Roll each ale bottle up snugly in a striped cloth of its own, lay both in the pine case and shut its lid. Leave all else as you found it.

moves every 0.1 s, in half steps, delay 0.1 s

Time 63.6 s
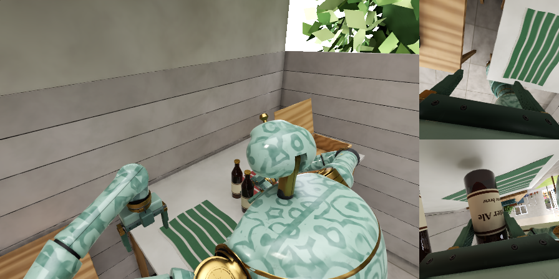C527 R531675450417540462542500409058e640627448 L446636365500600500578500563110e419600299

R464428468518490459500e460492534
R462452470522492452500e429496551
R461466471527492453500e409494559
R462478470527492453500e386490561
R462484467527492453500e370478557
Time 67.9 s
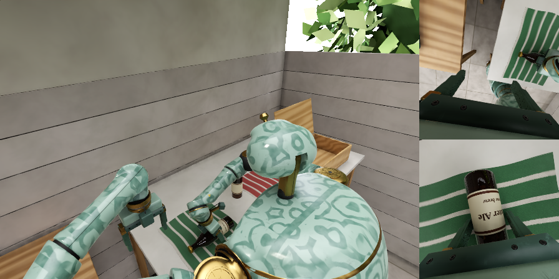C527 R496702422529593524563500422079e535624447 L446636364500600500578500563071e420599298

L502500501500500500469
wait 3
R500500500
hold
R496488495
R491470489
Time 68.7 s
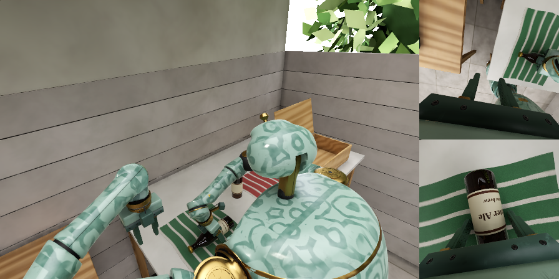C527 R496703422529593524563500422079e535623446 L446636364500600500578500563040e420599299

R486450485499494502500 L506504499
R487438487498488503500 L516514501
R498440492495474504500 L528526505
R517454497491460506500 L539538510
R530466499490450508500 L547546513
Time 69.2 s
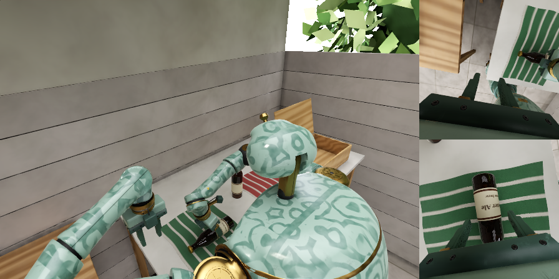C527 R493691419525594525570500429079e534615446 L449640365500600500578500563040e419600300

R538474497488446507500 L555554515
R541478496488446507500 L556558516
R544482496488446504500 L554560517
R545484494486446503500e552490530 L551560520
R545488494487448501500e555494533 L550560522
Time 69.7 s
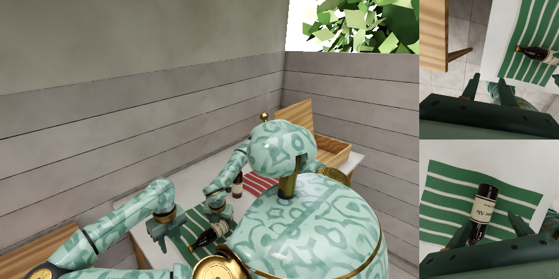C527 R503684418507597523595500470079e546607455 L462654369500600500578500563040e417603311

R546490493486448500500 L549560524
R546492493486446500500 L549562524
R544492491487446498500 L548562525
R544494491488446497500 L546562529500498500500
R544498491486446495500 L540558527
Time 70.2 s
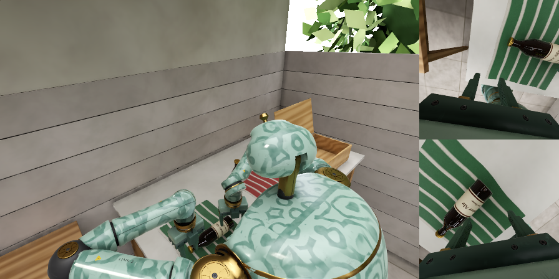C527 R514681416497599512598500518079e561605462 L475670375500600500578500563040e418611329

R542502492486448493500 L533550522e514544548
R533506494488452492500 L524538518
R521510495492460494500 L515526513
R512508496495474497500 L510514507
hold
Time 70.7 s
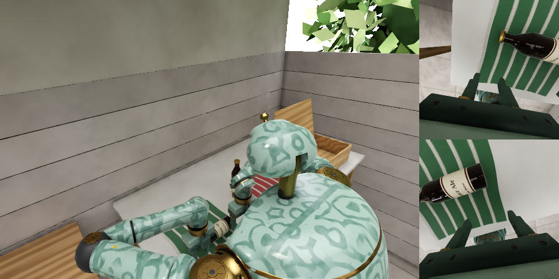C527 R524682415499600501580500560079e570604465 L483682380500600499577500563040e421620342

hold
hold
L500500500
R501500498500500500460 L500500500
R506510492497500498500 L506508494498500499500
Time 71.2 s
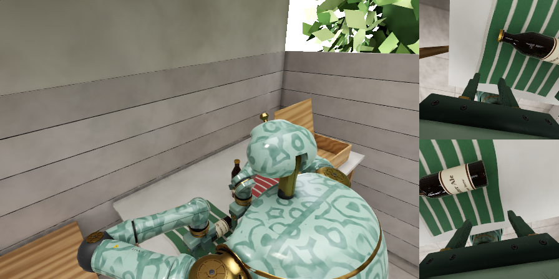C527 R524683414500600500578500563065e570605465 L483683381501600500577500563040e421621342

R512524479493500496500 L517524485495500497500
R519538469491500492500 L527538477491500492500
R522546464486500488500 L532546474486500488500
R520550463481500485500 L532552471481500485500
R521552466480500484500 L531554472481500482500
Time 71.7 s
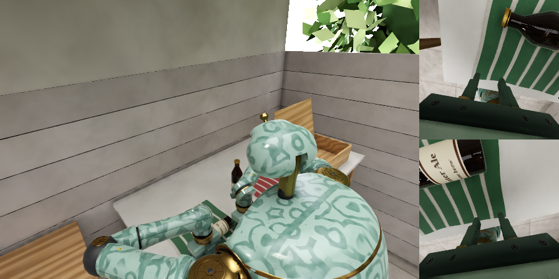C527 R528691408507599492578500563039e567611465 L489691376507599492577500563040e422627344

R517554471483500486500 L526554476484500484500
R513554477487500491500 L518554483488500489500e510552492
R509546487492500494500 L511546491492500494500e510542492
R503530495 L505532496e506528494
R501516498 L501516498
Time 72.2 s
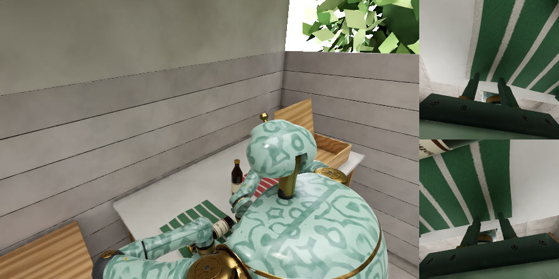C527 R531704402517596480578500563039e566624464 L494704372517596480577500563040e425639342

hold
hold
R500502500500500500490 L500502500500500500490
R498502499500500500490 L502502501500500500490
R497502498501500498490 L503502502500500500490
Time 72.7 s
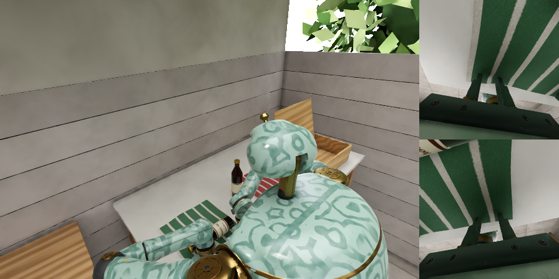C527 R531705402516596479577501563030e566625464 L494705372517596480577500563031e425641342

R496502495501500498490 L507502504500500500490
R493502493500500500490 L508502506500500500490
R493502493500500500490 L510502507502500501490
R493502493500500500491 L509502508502500501494
R493502493500500500495 L507502507500500500495
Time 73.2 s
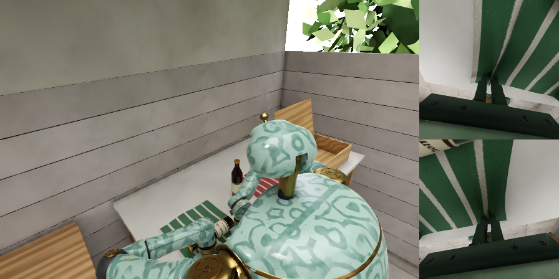C527 R529705401517596480577500563007e563625464 L496705373517597480577500563003e426641344

R494502494 L505502503500500500495
R496502495 L505502503
hold
hold
R498502499
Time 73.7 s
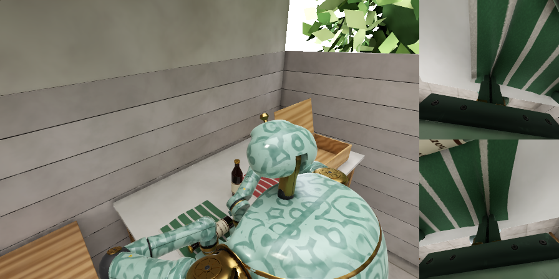C527 R528705400517596479577500563002e562626463 L497705374517597480577500563002e427641346

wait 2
R500500500 L499500502
R494484506 L494484508
R488466514 L489464517
R483452522503500502500 L483452522502500501500
R478450526505500503500 L477450528503500502500
R472452534507500504500 L471452536508500506500
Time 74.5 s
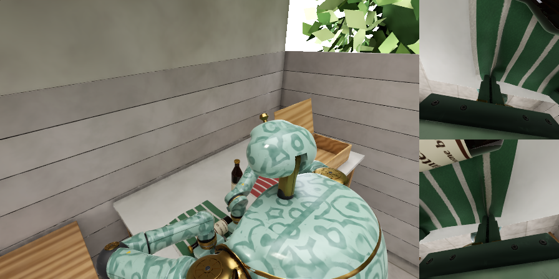C527 R526699403516597480577500563002e562621464 L495699377516597481577500563002e426636347

R466456542509500508500 L466456542510500509500
R461458546512500511500 L463458545512500511500
R461462546515500510500 L461460546512500511500
R460468548517500511500 L458466549515500513500e499476502
R458474551517500514500 L458474551517500514500
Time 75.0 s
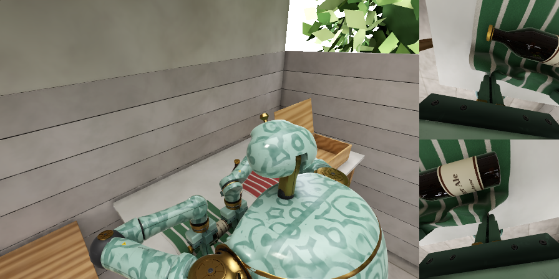C527 R516687415508599491577500563002e564608464 L485687389508599491577499563002e424624348

R458482551519500515500 L458482551519500515500
R458488551519500515500 L458486551518500517500
R460492548519500515500 L460492548518500517500
R464498546519500515500 L463498545519500515500
R468504541517500514500 L467504538517500514500
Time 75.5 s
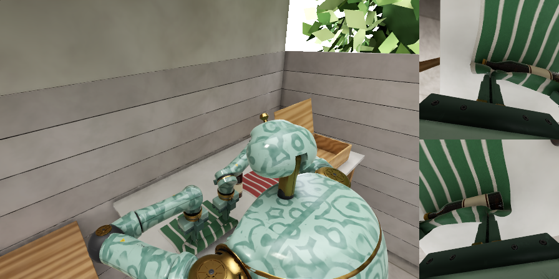C527 R505684428495600507578500563002e563604463 L474683403495600506577500563002e424622349

R470506533515500513500 L470508533515500513500
R475510529512500511500 L475510529514500512500
R480510525510500509500 L479510524512500508500e503518499
R484510520507500507500 L484510520508500506500e501520498
R486508517507500504500 L486508517507500504500
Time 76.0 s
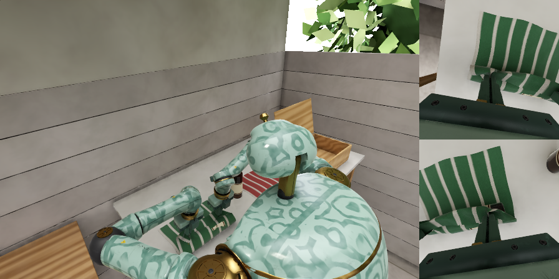C527 R499686436486598517578500563002e562604463 L467686410486597518577500563002e424625349

R493506510 L492504509
hold
hold
hold
R500498500500500500540 L500500500499500502540
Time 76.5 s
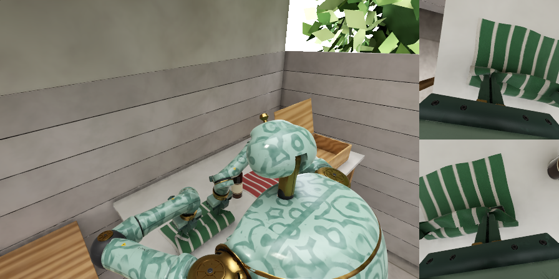C527 R497687438484597520578500563002e562605463 L465687413484597520577499563002e424627348

R500498500500500500540 L500500500499500502540
R500498500500500500540 L503498499500500500540
R501500498500500500524 L501498498500500500540
L500500500500500500540
L500500500500500500528
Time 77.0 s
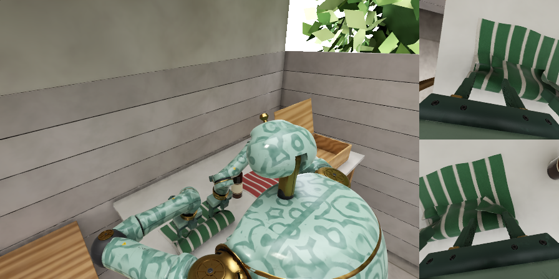C527 R497687438484597520578500563059e562605463 L465687413484597520577500563082e425627349

hold
hold
hold
R500496500 L501496498
R500492500 L501492498
R506484499 L503484499
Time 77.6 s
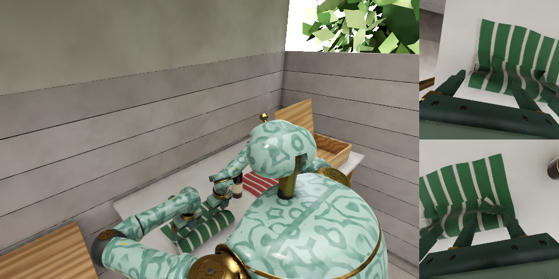C527 R497686438484597520578500563059e562605463 L465686413484597520577500563100e425626349

R513478499 L506474499
R522486496 L519480493
R532502492 L534498482
R527510492 L540510476
L536510479
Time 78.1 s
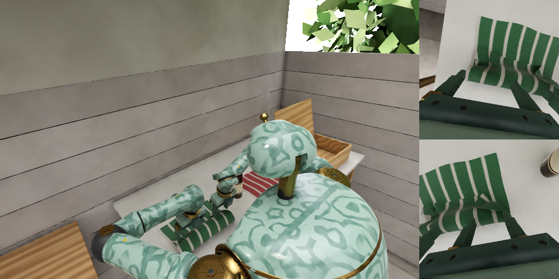C527 R502685437484597520577500563059e565603463 L470684410484597520577500563100e425624350

R503500499 L523508487
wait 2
L501498498
hold
R500508500 L502502497
R498520503 L507506493
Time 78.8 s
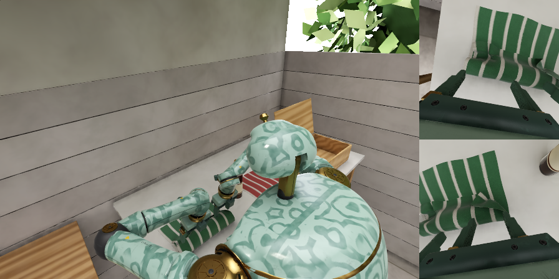C527 R503685437484597520578500563059e566603464 L474685408484597520577500563100e426624352

R498524503 L509508490
R499522502 L509508490
R500516500 L507506490
R501510498 L506504492
R506506492 L503502495
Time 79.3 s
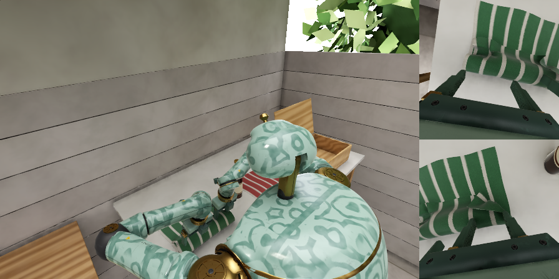C527 R502690438484597520578499563059e565606464 L476687406484597520578500563100e426625352

R515504481
R525504471
R528506466
R525504471
R516504480500500500500
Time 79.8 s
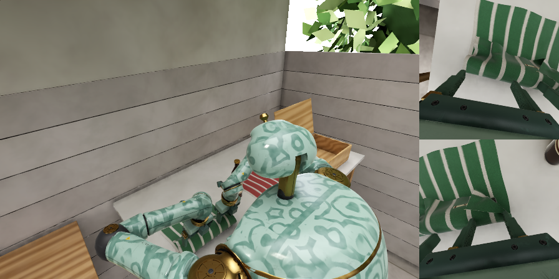C527 R507692432484597520577500563059e564607464 L476687405484597520577500563100e426625352

R504502493 L500502500
R496498507 L500506500
R485496519 L501508498
R479496527 L501508498
R475496529 L501516498
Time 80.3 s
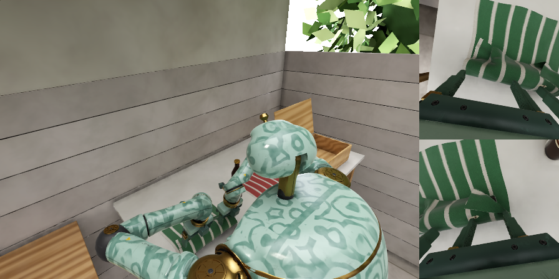C527 R506691433484597520578500563059e565607464 L476689405484597520577500563100e426626352

R474496531 L501528498
R474500531 L496524507
R474502531 L484510520
R480496525 L475498529
R486490517 L470494533
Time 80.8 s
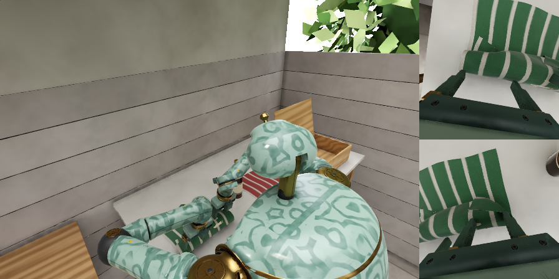C527 R500690440484597520577500563059e565607464 L475693407484597520578500563100e427629352

R500488500 L469492535
R516496480 L469492535
R520512477 L471494536
R512526486 L471496536
R497524505 L468498536
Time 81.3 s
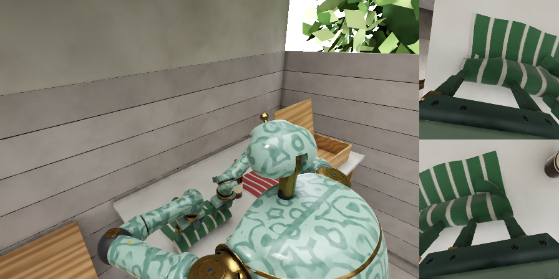C527 R501690439484597520578500563059e565606464 L467691416484597520578500563100e427629352

R484510520 L468500534
R475498529 L475496526
R472494534 L483486518
R471492536 L500486500e500498500
R471492536 L515496481
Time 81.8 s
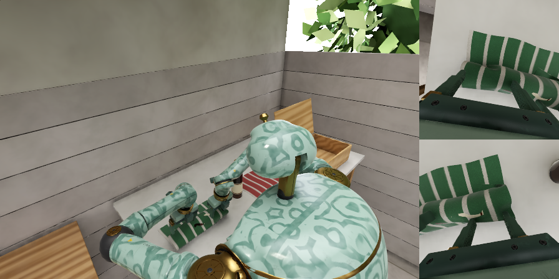C527 R497693444484597520578500563059e563608464 L461690424484597520577499563100e428628354

R471494536 L517514478
R471496536 L511526488
R471498536 L497524505
R471500536 L484510520
R477496528 L475498529
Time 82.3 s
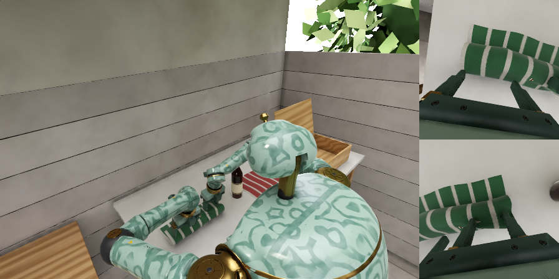C527 R489691454484597520578500563059e561608463 L463693422484597520577500563100e428631353

R486488517500500500500 L473494533
R500490500 L469492535
R515496481 L469490535
R517512478 L469492535
R511526488 L472494534
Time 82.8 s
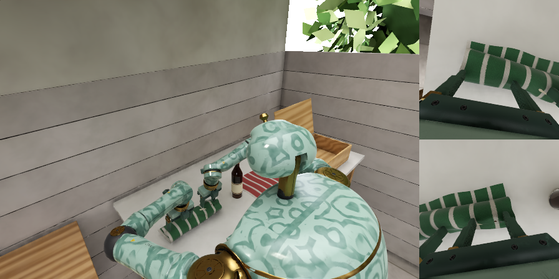C527 R487689456484597520577500563059e560608463 L456692431484597520577500563100e430631356

R497524505 L471496536
R485510519 L471498536
R475498529 L477494528
R471494536 L484484516
R469492539 L485472497500500500500
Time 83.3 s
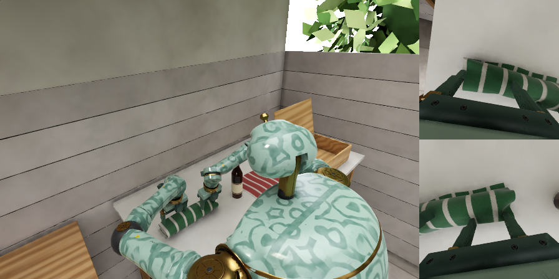C527 R485693458484597520578500563059e559610462 L448690440485597520577499563100e433631360

R469494539 L482462476498500499500
R467496538 L479450442495500497500
R468498536 L482438413493500496500
R474502531 L486430392493500493500
R480506525 L494428380491500492500
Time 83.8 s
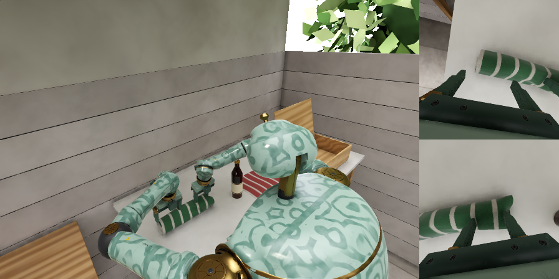C527 R476690469483597520577500563059e553612459 L444678427487598517578499563100e423622347

R485508519 L499430376488500492500
R491508513 L502432376488500492500
R496502507 L506432376488498492500
R499492502 L509432376488498492500
R501478498500510500500 L511428377488500492500
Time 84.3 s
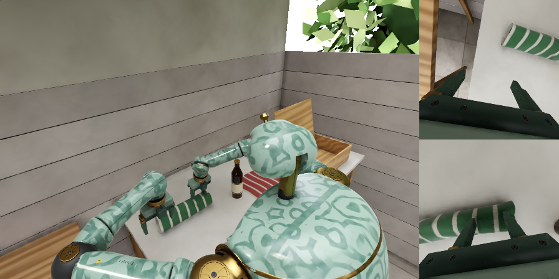C527 R473690473484597520578500563059e551613458 L443661398492599511578499563100e417611326

R504462498500524500500 L512426378490500491500
R502460494498544499500 L514424386490500491500
R498470489497560501500 L513426402488500492500
R493482486495570504500 L509438433490500493500
R491490484494570506500 L506454463492500494500
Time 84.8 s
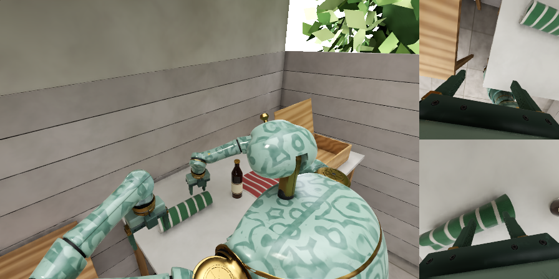C527 R473682472490597522592501538059e548609457 L445642369498600504578499563100e419601301

R490496483492572509500 L504472483
R487500479492570512500
R483504479491570513500
R480506477492568516500
R476512474490570518500
